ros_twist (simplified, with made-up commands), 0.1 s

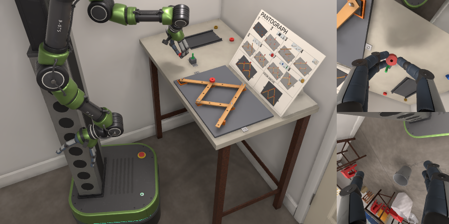R -81 -238 718, -52 -11 -85, 85 -6 -52, 126, tips 0 -75 146, 12 74 147, -12 74 147. L 395 230 881, 19 0 -98, -64 76 -13, 16, tips 0 17 145, 12 -16 146, -12 -18 146. Base. Camera 290 -1223 1869, 2 73 -69, 100 -6 -4

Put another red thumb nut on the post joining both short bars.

right_twist: {linear: {x: -0.004, y: -0.001, z: -0.001}, angular: {x: 0.00, y: 0.00, z: 0.00}}
right_gripper: {position: 0.126}
right_thumb: {thumb_x: 0.000, thumb_y: 0.000, thumb_z: 0.000}
right_index: {index_x: 0.000, index_y: 0.000, index_z: 0.000}
right_middle: {middle_x: 0.000, middle_y: 0.000, middle_z: 0.000}
left_twist: {linear: {x: 0.026, y: -0.139, z: -0.005}, angular: {x: -0.63, y: -0.29, z: 1.36}}
left_gripper: {position: 0.002}
left_thumb: {thumb_x: 0.000, thumb_y: 0.000, thumb_z: 0.000}
left_index: {index_x: 0.000, index_y: 0.000, index_z: 0.000}
left_middle: {middle_x: 0.000, middle_y: 0.000, middle_z: 0.000}
cmd_vel: {linear: {x: 0.000, y: 0.000}, angular: {z: 0.00}}
